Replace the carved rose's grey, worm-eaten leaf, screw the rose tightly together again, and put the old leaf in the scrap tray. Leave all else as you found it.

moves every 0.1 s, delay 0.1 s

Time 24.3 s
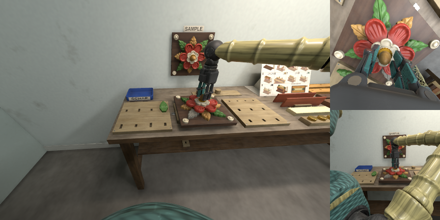C537 R554579388500600500537500407040e633516298

R499500500500553500500e490481494
R500499500500554500500
R500499500500555500500e487480494
R499499499500555500500
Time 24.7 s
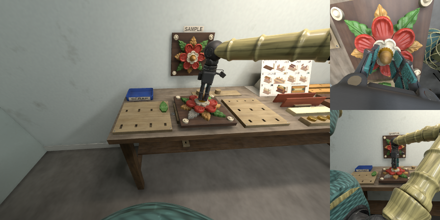C537 R554579388500600500458500409040e628507295

R499499500500555500500e484478493
R499499500500555500500
R500500500500555500500e480477493
R500499500500555500500
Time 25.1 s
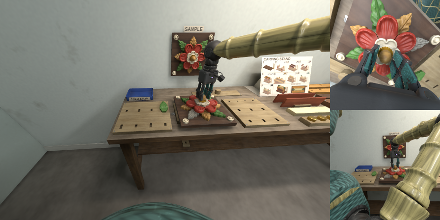C537 R554579388499600500405500470040e621498292

R499499500500555500500e476477493
R499499500500555499500
R500499499500555499500e471477492
R499499499500555500500
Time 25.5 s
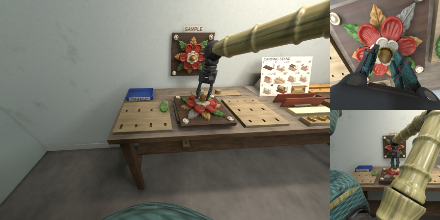C537 R554579388500600500414500551040e610487289

R499500500500555500500e467479493
R499499500500555500500
R499499500500555500500e462480493
R499499499500555499500e461482494
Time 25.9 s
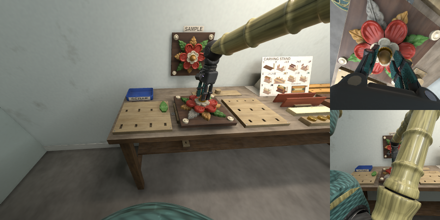C537 R554579388499600500480500598040e596478285

R500500500500542499500
R500500500500520500500
hold
hold
